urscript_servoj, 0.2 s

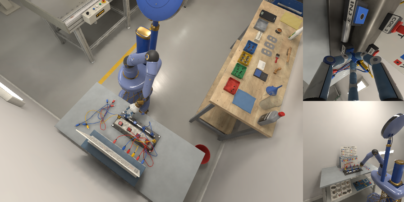R joints -92 38 -42 126 -55 25 129, 432 235 86, 66 -26 -70, 66 -24 71, 11, tips 0 -14 147, 12 6 147, -13 6 147. Torso joints 558. Base. Camera 665 532 1315, -35 -15 -92, -54 84 7
servoj([-1.6029, 0.6599, -0.7410, 2.1990, -0.9588, 0.4311, 2.2548])
rq_move(234)
set_thumb([0.000, -0.014, 0.147])
set_index([0.012, 0.006, 0.147])
set_middle([-0.013, 0.006, 0.147])
set_torso([0.558])
set_base([0.000, 0.000, 0.0000])

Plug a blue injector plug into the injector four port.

servoj([-1.5999, 0.6722, -0.7412, 2.1990, -0.9610, 0.4185, 2.2621])
rq_move(255)
set_thumb([0.000, -0.013, 0.147])
set_index([0.000, 0.003, 0.141])
set_middle([0.000, 0.003, 0.141])
